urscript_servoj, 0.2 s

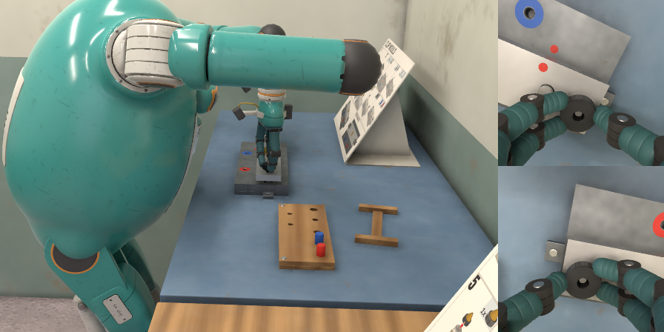R joints 99 40 -80 126 -97 83 -162, 311 -17 71, -1 2 -100, 0 100 2, 20, tips 0 -19 145, 12 17 145, -12 19 147. L joints 57 70 -38 128 -101 98 161, 379 246 72, 1 0 -100, -11 99 0, 20, tips 0 18 145, 12 -18 146, -12 -18 146. Torso joints 446. Base. Camera -16 -1275 533, 21 92 -34, 98 -21 2
servoj([1.7232, 0.6908, -1.3990, 2.1978, -1.6890, 1.4469, -2.8340]) # right
rq_move(215) # right
set_thumb([0.000, -0.019, 0.145]) # right
set_index([0.012, 0.017, 0.145]) # right
set_middle([-0.012, 0.019, 0.147]) # right
servoj([0.9898, 1.2167, -0.6635, 2.2292, -1.7582, 1.7103, 2.8143]) # left
rq_move(216) # left
set_thumb([0.000, 0.018, 0.145]) # left
set_index([0.012, -0.018, 0.146]) # left
set_middle([-0.012, -0.018, 0.146]) # left
set_torso([0.446])
set_base([0.000, 0.000, 0.0000])

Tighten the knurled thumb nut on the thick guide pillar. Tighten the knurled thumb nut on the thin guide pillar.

servoj([1.7114, 0.6856, -1.3838, 2.1981, -1.6945, 1.4684, -2.3611]) # right
rq_move(245) # right
set_thumb([0.000, -0.008, 0.141]) # right
set_index([0.012, 0.011, 0.143]) # right
set_middle([-0.012, 0.009, 0.144]) # right
servoj([1.0095, 1.2329, -0.6884, 2.2301, -1.7465, 1.6895, 2.3469]) # left
rq_move(246) # left
set_thumb([0.000, 0.008, 0.141]) # left
set_index([0.012, -0.011, 0.143]) # left
set_middle([-0.012, -0.010, 0.143]) # left
